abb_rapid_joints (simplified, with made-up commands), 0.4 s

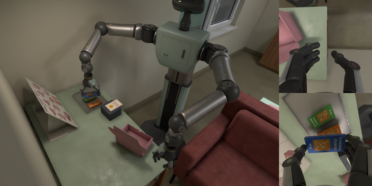R joints 89 72 -109 96 -70 -3 -27, 465 -475 909, 1 0 -100, -78 63 -1, 105, tips 0 -62 146, 23 61 147, 0 61 147, -23 61 147. L joints 92 29 -111 64 -68 13 16, 653 241 942, 2 -8 -100, 38 92 -7, 31, tips 0 25 145, 23 -24 146, 0 -24 146, -23 -23 147. Torso joints 816. Base. Camera 1141 348 1824, -65 -38 -65, -55 83 7
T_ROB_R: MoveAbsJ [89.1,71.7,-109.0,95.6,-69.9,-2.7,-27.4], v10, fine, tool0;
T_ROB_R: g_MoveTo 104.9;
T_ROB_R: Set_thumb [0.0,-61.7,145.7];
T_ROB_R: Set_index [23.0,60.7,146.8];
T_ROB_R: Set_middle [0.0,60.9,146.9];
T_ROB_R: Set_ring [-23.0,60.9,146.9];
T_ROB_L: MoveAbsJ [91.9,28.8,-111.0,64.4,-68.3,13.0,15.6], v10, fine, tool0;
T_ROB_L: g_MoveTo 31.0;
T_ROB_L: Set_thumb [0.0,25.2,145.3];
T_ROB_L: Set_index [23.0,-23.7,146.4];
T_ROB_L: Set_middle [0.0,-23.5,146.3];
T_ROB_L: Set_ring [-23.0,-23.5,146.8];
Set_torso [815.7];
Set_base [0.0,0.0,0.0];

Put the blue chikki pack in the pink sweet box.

T_ROB_R: MoveAbsJ [86.0,60.7,-106.1,101.4,-70.4,-6.0,-2.5], v300, fine, tool0;
T_ROB_R: g_MoveTo 90.4;
T_ROB_R: Set_thumb [0.0,-51.5,146.6];
T_ROB_R: Set_index [23.0,55.0,148.1];
T_ROB_R: Set_middle [0.0,55.3,148.2];
T_ROB_R: Set_ring [-23.0,55.3,148.2];
T_ROB_L: MoveAbsJ [91.7,28.8,-111.0,64.3,-68.1,13.0,15.6], v10, fine, tool0;
T_ROB_L: g_MoveTo 31.5;
T_ROB_L: Set_thumb [0.0,25.1,145.4];
T_ROB_L: Set_index [23.0,-24.2,146.8];
T_ROB_L: Set_middle [0.0,-23.8,146.4];
T_ROB_L: Set_ring [-23.0,-23.6,146.9];
Set_torso [817.7];
Set_base [-0.1,0.0,0.0];
